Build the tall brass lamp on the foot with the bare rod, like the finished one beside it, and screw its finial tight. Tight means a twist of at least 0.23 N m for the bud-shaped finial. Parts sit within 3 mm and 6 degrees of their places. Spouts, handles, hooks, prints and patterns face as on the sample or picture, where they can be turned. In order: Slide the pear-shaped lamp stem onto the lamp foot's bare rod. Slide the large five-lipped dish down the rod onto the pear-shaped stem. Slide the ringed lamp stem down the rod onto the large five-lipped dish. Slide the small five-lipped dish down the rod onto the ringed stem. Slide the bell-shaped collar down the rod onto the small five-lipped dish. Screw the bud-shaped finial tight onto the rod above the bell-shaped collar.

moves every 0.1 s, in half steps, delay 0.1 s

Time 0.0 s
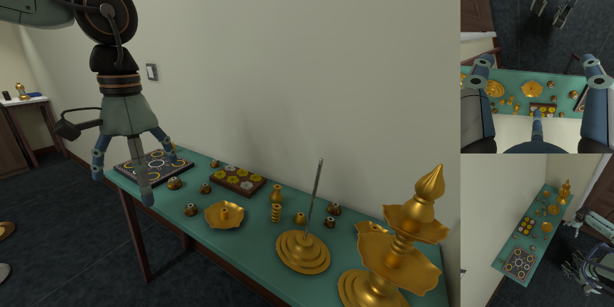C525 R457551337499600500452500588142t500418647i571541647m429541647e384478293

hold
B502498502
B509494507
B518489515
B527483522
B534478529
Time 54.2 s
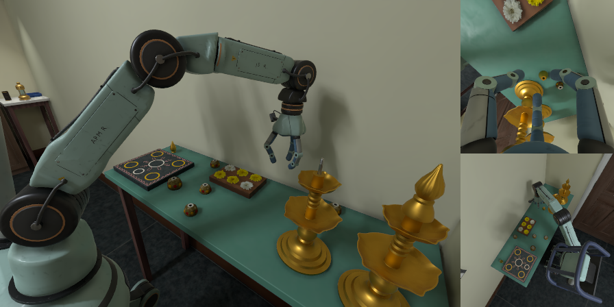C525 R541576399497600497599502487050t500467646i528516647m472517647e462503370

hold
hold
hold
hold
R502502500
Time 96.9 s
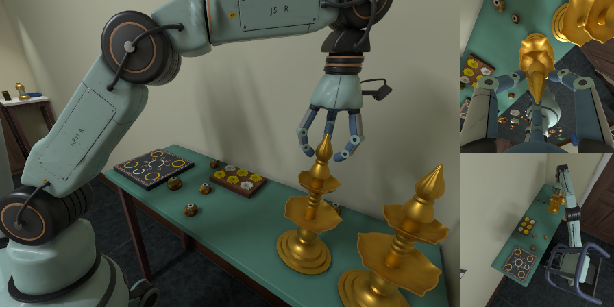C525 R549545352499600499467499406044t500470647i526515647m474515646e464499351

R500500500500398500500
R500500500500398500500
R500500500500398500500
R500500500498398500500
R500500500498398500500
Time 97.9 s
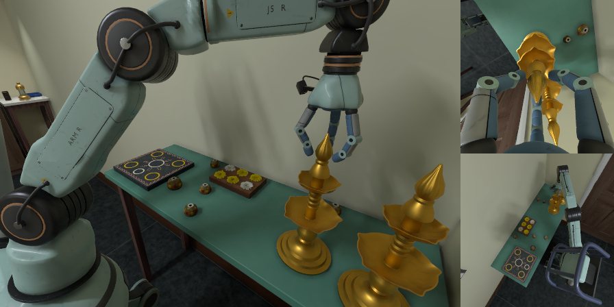C525 R549545352501600499599499512044t500470647i526515647m474515646e463498351

R500500500500398502500
R500500500500398500500
R500500500500400500500
R500500500498398500500
R500500500498398500500
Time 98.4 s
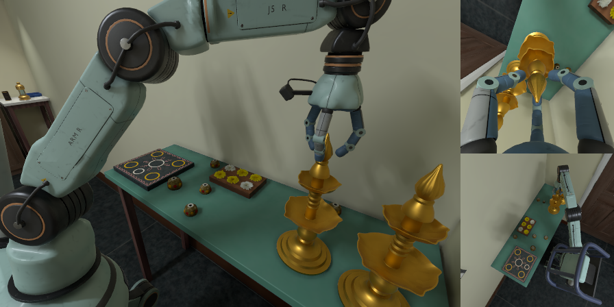C525 R549545352500600500546499589044t500470647i526515647m474515646e463499351

R500500500500396500500
R500500500500398500500
R500500500500398500500
R500500500500398500500
R500500500500398500500
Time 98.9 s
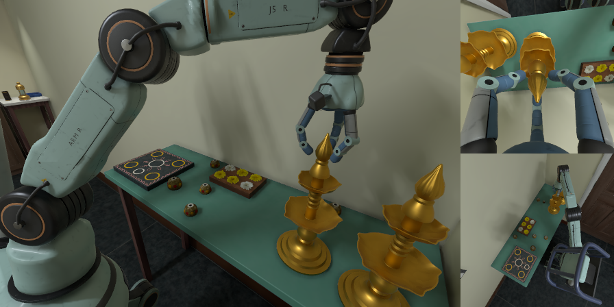C525 R549545352500600501452499588044t500470647i526515647m474515646e464499350

R500500500498400500500
R500500500498402498500t500506500i495497500m504498501
R500500500500416500500
R500500500500440500500t500506500i495497500m504498500
R500500500500468500500t500506500i495497500m505497500
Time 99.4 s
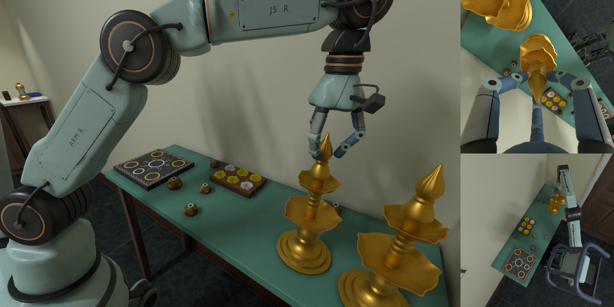C525 R549545352499600501403499526034t500476647i521512647m477513647e464499350

R500500500500490500500t500505500i495497500m505497500
R500500500t500501500i499500500m505497500
Rt500503499i496498498m503498499
R500500500500504500500t500506497i492495496m507496496
R500502500500524500500t500508496i490494495m508495495
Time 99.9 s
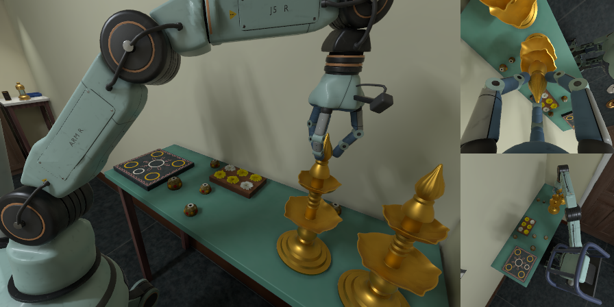C525 R549545352499600501402499522030t500478647i520512647m480511647e464499350

R500502500500548500500t500508497
R500500500500574500500
R500500500500592500500
R500500500502600500500m508495497
R500500500502600500500t500508497i489494495m509494496
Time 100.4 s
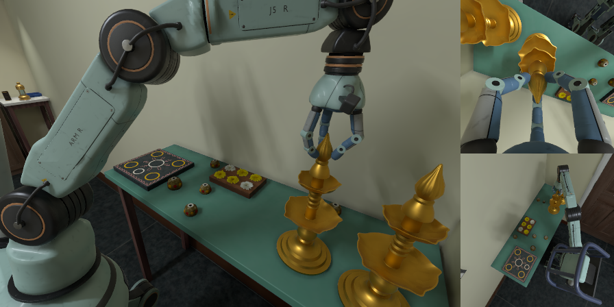C525 R549545352500600501441499581029t500478647i520511647m481511646e464499350

R500500500500602500500t500509497i488493495m510493496
R500502502500602500500t500510496i487493494m511493495
R500502502500602500500
R500500500500602500500m510493495
R500500502502602500500
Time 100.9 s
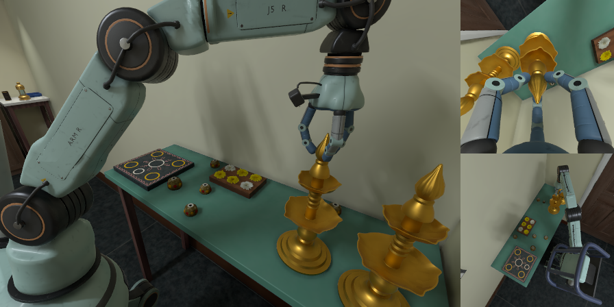C525 R549545352501600500533500594028t500479647i520511647m481511646e463498351

R500500502502602500500
R502500500500600500500
R502502502500602500500
R502502502502604500500
R502500500502602500500
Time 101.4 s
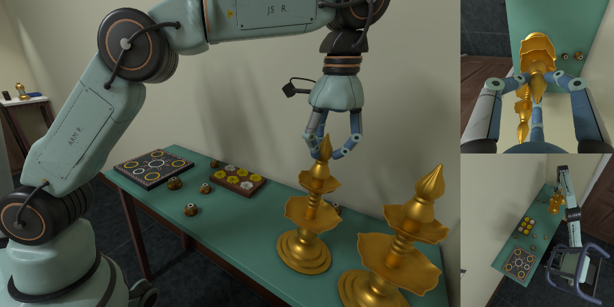C525 R549545352500600500597500526028t500478647i519510647m481511646e463499351

R502500500500602500500
R502502500500602500500
R502502500500600498500
R502502500500602498500
R502502500502602500500
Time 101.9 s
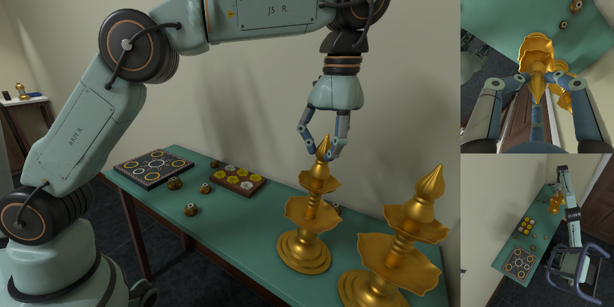C525 R549546352500600499576499435028t500478647i519511647m481511646e463499351

R502500500502604500500
R502500500500602500500
R502502500500602500500
R500502500500602500500
R500500500500602500500
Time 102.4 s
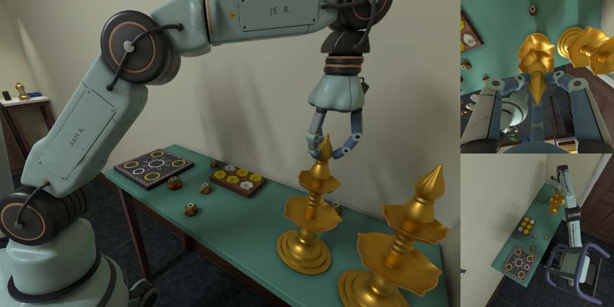C525 R549546352499600500489499401028t500478647i519511647m481511646e464499351

R502500500500602500500
R500502500500600498500
R500502500500602498500
R500500500500600500500t500507497i491495496m508495496
R500500500500584500500t500503499i497498499m503498499
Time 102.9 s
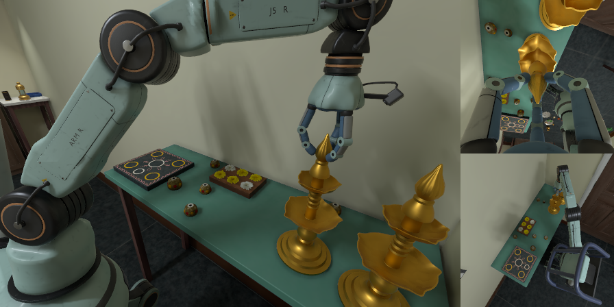C525 R549546352499600500412499452028t500479647i519511647m481511646e464499351

R500500500500560500500t500499500i501501500m499500500
R500496500500532500500t500497500i502502500m497501500
R500492500500506500500t500495500i504503500m495502500
R500494500500476500500t500493500i505503500m494504500
R500498500500450500500m496503500
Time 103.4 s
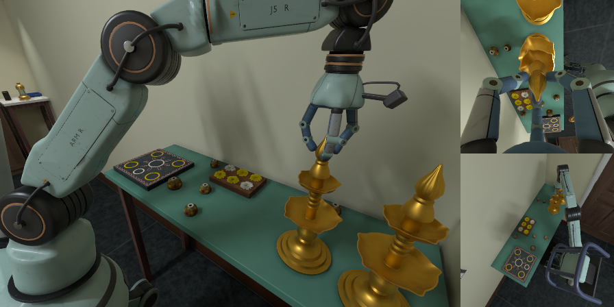C525 R549544352499600500404499471039t500473647i523514647m476513646e464499350

R500500500500422500500t500497500
R500500500500402500500
R500498500500396500500
R500498500500394500500
R500500500498392500500
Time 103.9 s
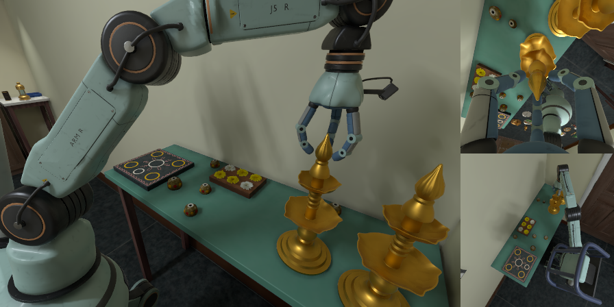C525 R549544352499600500452500412044t500470647i526515647m474515646e464499350

R500500500498394500500
R500500500500392500500
R500500500500394500500
R500498500500394500500
R500498500500394500500
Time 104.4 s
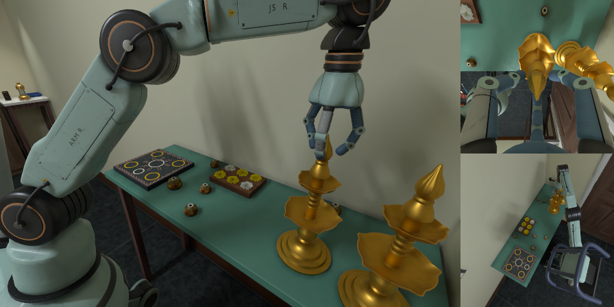C525 R549544352500600499558499418044t500470647i526515647m474515646e464499351

R500500500498394500500
R500500500498392500500
R500500500500392500500
R500500500500394502500
R500498500498394500500
